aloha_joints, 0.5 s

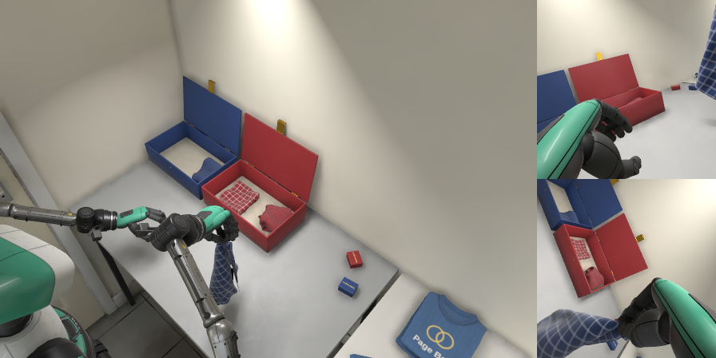R joints 118 50 -79 120 71 -84 37, 493 -116 361, 26 -23 -94, 87 47 13, 0, tips 13 41 125, 17 52 126, 4 48 126, -12 47 122, -27 49 109. L joints 5 86 -24 130 -12 -10 110, 468 184 126, 34 -54 -78, -86 16 -48, 36, tips 15 -21 124, 21 -72 126, 4 -73 125, -13 -73 122, -28 -75 109. Torso joints 226. Base. Camera 136 -615 1205, 50 47 -73, 68 -73 -1
[0.094, 1.508, -0.421, 2.269, -0.212, -0.172, 1.921, 0.37, 0.015, -0.021, 0.124, 0.021, -0.072, 0.126, 0.004, -0.073, 0.125, -0.013, -0.073, 0.122, -0.028, -0.075, 0.109, 2.056, 0.878, -1.384, 2.097, 1.242, -1.465, 0.648, 0.00, 0.013, 0.041, 0.125, 0.017, 0.052, 0.126, 0.004, 0.048, 0.126, -0.012, 0.047, 0.122, -0.027, 0.049, 0.109, 0.226, 0.000, 0.000, 0.000]

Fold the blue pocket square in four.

[0.405, 1.368, -0.683, 2.223, 0.182, -0.166, 1.729, 0.38, 0.015, -0.021, 0.124, 0.021, -0.072, 0.126, 0.004, -0.073, 0.125, -0.013, -0.073, 0.122, -0.028, -0.074, 0.109, 2.104, 0.731, -1.478, 2.033, 1.093, -1.603, 0.616, 0.00, 0.018, 0.066, 0.114, 0.020, 0.036, 0.120, 0.005, 0.041, 0.122, -0.012, 0.048, 0.122, -0.027, 0.049, 0.109, 0.226, 0.000, 0.000, -0.001]
